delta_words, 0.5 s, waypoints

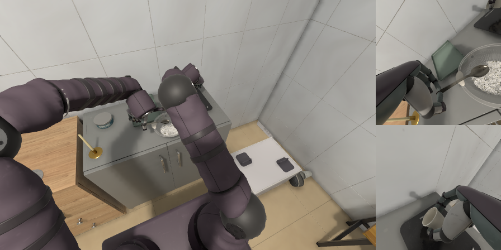R 13 604 789, -24 94 25, 61 -5 79, 43, tips 14 9 140, 23 68 141, 6 66 140, -9 33 67, -22 32 60. L -215 583 472, -11 99 -6, 45 0 -89, 0, tips 16 -30 122, 17 -50 123, 7 -36 69, -9 -35 60, -22 -34 54. Camera 691, 0 77 63, 100 0 0

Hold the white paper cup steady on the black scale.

R right 11 near 12 tipaway 6 ccw 16 tipleft 18 close 3t500502500i501499500m500499500r500500500l500500500 L right 0 open 1t500497499i500503498m500500500r500500500l500500500
